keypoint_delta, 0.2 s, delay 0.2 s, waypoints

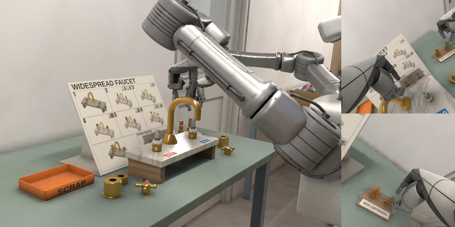R 114 307 1585, -4 100 3, -79 -5 61, 12, tips 15 31 135, 16 70 135, 7 47 81, -11 43 72. L 48 206 1264, -4 100 3, 81 5 -58, 12, tips 15 -31 134, 16 -70 135, 7 -47 80, -11 -43 72. Base. Camera 428, 1 21 98, 100 -5 0

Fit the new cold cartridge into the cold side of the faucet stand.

R496505519504501497497500503t500500500i500500500m500500500r500500500 L538545518514499492506501497t500499499i500500500m500500500r500500499 B500500500
